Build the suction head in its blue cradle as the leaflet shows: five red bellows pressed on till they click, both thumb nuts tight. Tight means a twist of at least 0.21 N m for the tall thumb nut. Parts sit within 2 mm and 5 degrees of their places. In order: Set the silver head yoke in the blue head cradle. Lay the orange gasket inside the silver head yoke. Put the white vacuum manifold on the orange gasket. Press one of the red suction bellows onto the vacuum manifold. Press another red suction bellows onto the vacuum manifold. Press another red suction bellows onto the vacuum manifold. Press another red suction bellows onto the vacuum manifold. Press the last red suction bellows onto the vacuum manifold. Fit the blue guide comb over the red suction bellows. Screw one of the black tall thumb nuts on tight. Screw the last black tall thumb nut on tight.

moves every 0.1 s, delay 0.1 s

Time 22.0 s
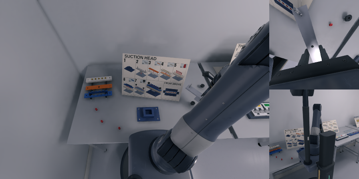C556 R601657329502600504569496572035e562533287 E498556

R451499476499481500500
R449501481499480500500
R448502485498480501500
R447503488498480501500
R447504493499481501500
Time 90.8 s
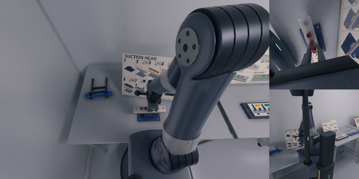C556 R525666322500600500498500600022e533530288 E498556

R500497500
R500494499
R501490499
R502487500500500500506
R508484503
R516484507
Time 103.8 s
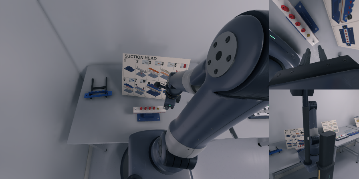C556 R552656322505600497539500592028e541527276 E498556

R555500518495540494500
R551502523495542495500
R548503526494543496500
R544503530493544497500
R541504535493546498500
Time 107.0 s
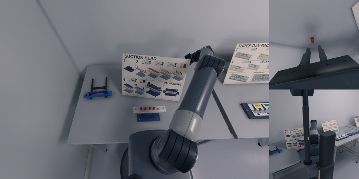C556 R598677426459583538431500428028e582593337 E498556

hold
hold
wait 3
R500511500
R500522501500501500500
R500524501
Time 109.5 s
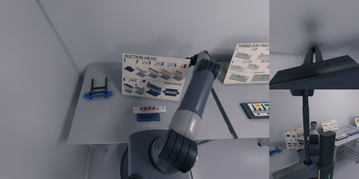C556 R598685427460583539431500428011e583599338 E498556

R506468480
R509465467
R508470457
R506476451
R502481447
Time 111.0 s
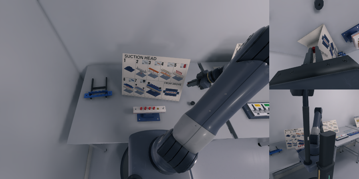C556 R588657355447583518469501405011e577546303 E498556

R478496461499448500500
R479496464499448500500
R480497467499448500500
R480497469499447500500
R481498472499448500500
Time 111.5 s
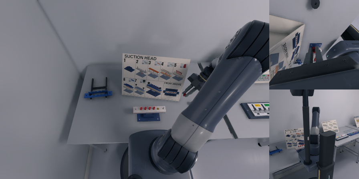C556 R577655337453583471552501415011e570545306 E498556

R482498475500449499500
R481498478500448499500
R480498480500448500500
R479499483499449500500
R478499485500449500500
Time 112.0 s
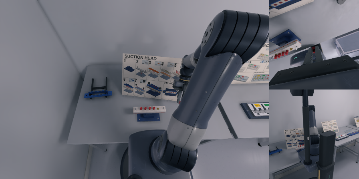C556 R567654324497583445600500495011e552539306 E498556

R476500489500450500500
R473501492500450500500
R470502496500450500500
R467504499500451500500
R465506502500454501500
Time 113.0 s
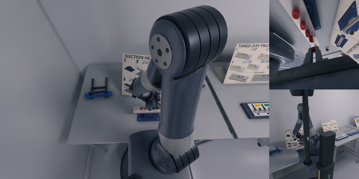C556 R538659322556583500500500600011e521533292 E498556

R500504500500499500500
R501502500
hold
hold
hold
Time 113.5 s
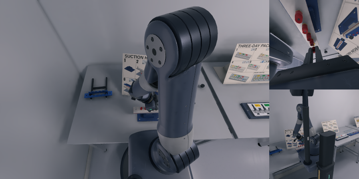C556 R538661322556583501498500600011e520534293 E498556

hold
hold
R502500500
hold
R501500500
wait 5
R501502499
R501504499
R501504500
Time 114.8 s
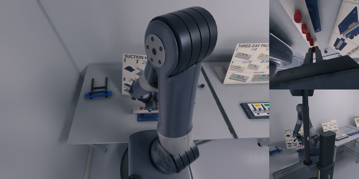C556 R538662322556583501498500600011e520534295 E498556

R501504500
R501504500
R500504499
R500505500
R500506500
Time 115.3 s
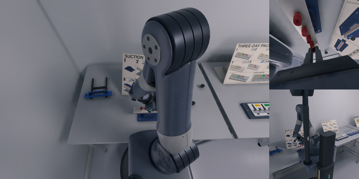C556 R538664322556583501498500600011e519535296 E498556

R500507500
R500508500
R500507500
R500507500
hold
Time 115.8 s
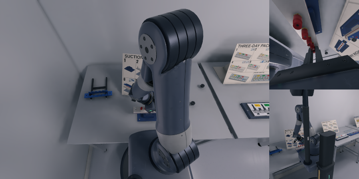C556 R538665322557582501498500600011e517536299 E498556

hold
hold
R499503500
R499501500500500502511
hold
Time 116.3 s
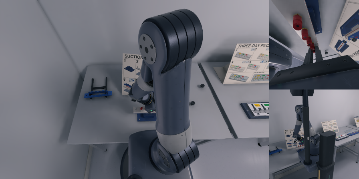C556 R538665322556583501498500600016e518536298 E498556

R500500499
hold
hold
hold
R501497500
R501493500
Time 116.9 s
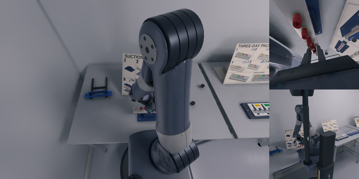C556 R538666322556583501498500600022e518536298 E498556

R501490500
R500487500500500500532
R494485502500500501500
R484484505500500503500
R470488512500500505500
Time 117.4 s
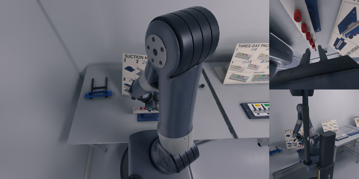C556 R537660323555583501498500600034e521533292 E498556

R458493516500499506500
R451497519499499507500
R448500520499498509500
R449502520500498510500
R448502520500499510500
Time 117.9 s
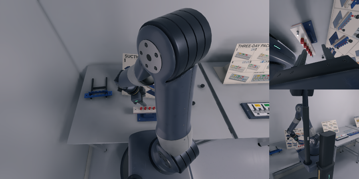C556 R511656333543590502495500600054e515535292 E498556

R448503520499499510500
R448504520499498511500
R448504520500498511500
R448504520500498511500
R448504520499498511500
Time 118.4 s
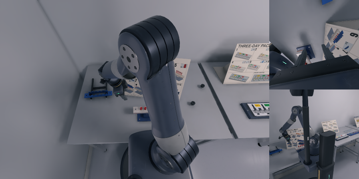C556 R483658344526597502493500600054e505541299 E498556

R448505520499499511500
R449506520499499510500
R449507519499499510500
R450510519500499509500
R454513518500499508500
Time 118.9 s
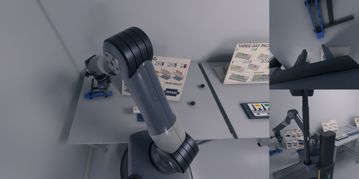C556 R454662355508600500490501600054e494552306 E498556

R466516514500499506500
R480517508500499504500
R491514504500500503500
R497510501
R501507500
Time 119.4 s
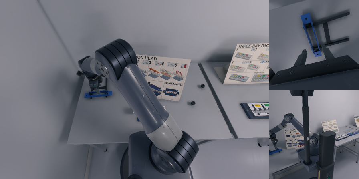C556 R441669360501600500489500599054e489560311 E498556

R501504499
R501502500
hold
hold
hold
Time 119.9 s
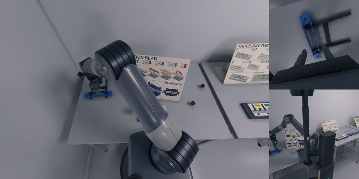C556 R441672361500600500489500599054e488561312 E498556

hold
hold
R502498498
hold
R501499499
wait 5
R501507499
R501516499
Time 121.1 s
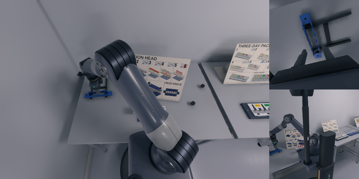C556 R441672360500600500489500599054e488561312 E498556

R501522499500499500500
R501522499
R501517499
R501511500
R501507500
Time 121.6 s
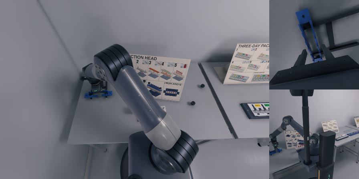C556 R441683360500600500488500599054e485567315 E498556

R501504499
hold
R501500499
R501500500500500500460
R501499500500500500460
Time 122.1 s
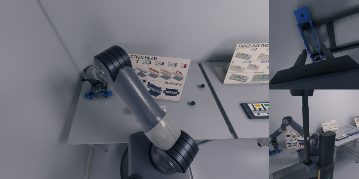C556 R441684360500600500488500599054e485568315 E498556

R501499499500500500460
R501499499500500501460
R501499499500500501464
hold
hold
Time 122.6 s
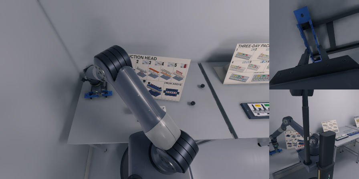C556 R441684360500600500488500599035e485567315 E498556

hold
R500494499
R501487499
R502479499
R506473498500501500500
R517467493
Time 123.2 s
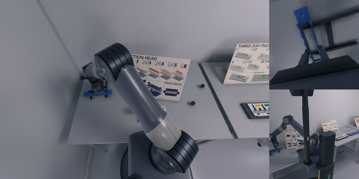C556 R442676360500600500489500599035e487562313 E498556

R529464487
R540468483500501500500
R546476481500502499500
R549482479
R550486479500501500500
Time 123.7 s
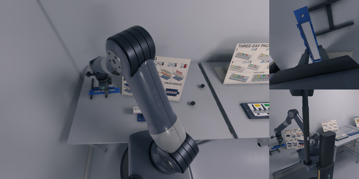C556 R462662351500600500491500600035e502545303 E498556

R551489478500502500500
R552490478
R551491478500502499500
R552491478
R552492478499502500500
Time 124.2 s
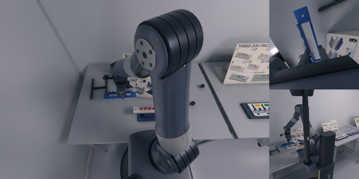C556 R490656339500600501494499600035e519533291 E498556

R551494479
R552495479500501499500
R551496479500501499500
R551497479500501499500
R548500480500502499500
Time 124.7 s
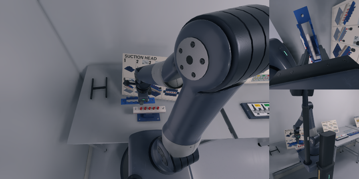C556 R514654328499600500496500600035e531528281 E498556

R538505484
R527509489
R514510496
R506509499
R502507500
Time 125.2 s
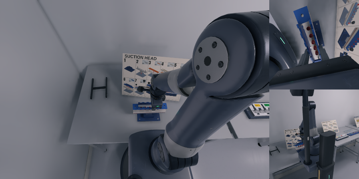C556 R529658322500600500498500600035e536527278 E498556

R501505500
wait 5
R500500500
hold
R500500500
hold
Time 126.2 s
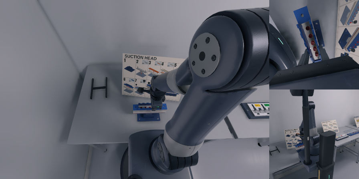C556 R529660322500600500498500600035e535528280 E498556

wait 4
R501501500
R501502501
R501503501
R501504500
R500505500497500500500
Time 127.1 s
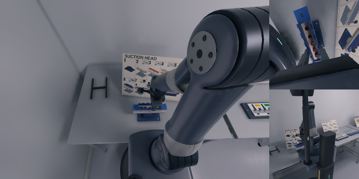C556 R529661322500600500498500600035e535528281 E498556

R500505501494500500500
R500506501493500500500
R501506501494500500500
R501506501498500500500
R501506500502500500500
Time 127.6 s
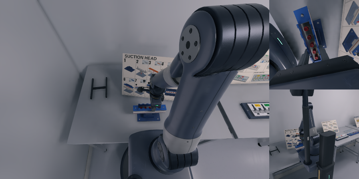C556 R529665323500600490498510599035e534530290 E498556

R500505499506500500500
R500503499508500500500
R501502499506500500500
R501502499503500500500
hold
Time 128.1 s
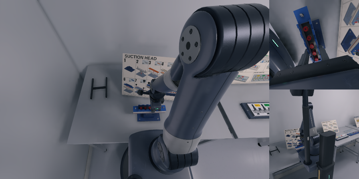C556 R529666322500600500498500600035e534530288 E498556

hold
hold
R501500499
hold
hold
R500500500500500500511
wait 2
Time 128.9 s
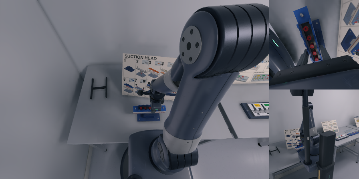C556 R529666322500600500498500600045e534530288 E498556

hold
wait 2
R501496500
R501492499
R500487499
R502483500500500500496
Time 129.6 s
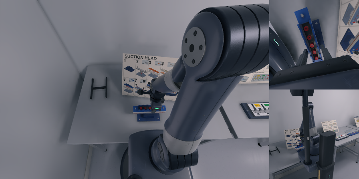C556 R529663322500600500498500600046e535529284 E498556

R508482502
R518485503
R532490507500501500500
R545495511
R550500512500501500500
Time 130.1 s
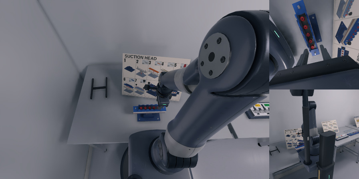C556 R542656325500600500498500600042e539527278 E498556

R552503512
R553504511500501499500
R554505512
R554506512
R553507512500501499500
